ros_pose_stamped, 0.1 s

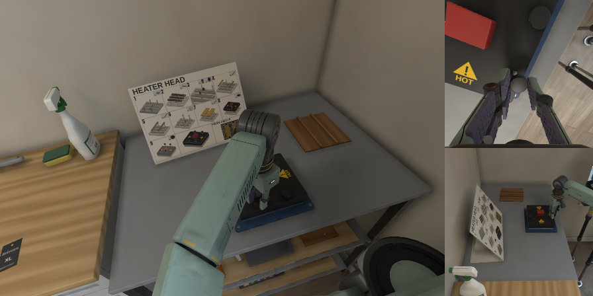R 507 117 949, 0 0 -100, -93 -37 0, 24. Base. Camera 211 235 1459, 71 -10 -69, -25 -96 -11
pose: {position: {x: 0.5068, y: 0.1166, z: 0.9494}, orientation: {x: 0.827, y: -0.562, z: -0.001, w: 0.002}}
gripper: {position: 0.0240}
base: {forward: 0.0000, left: 0.0000, turn_left: 0.000}

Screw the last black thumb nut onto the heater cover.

pose: {position: {x: 0.5144, y: 0.1130, z: 0.9462}, orientation: {x: 0.873, y: -0.489, z: -0.001, w: 0.002}}
gripper: {position: 0.0190}
base: {forward: 0.0001, left: 0.0000, turn_left: 0.000}
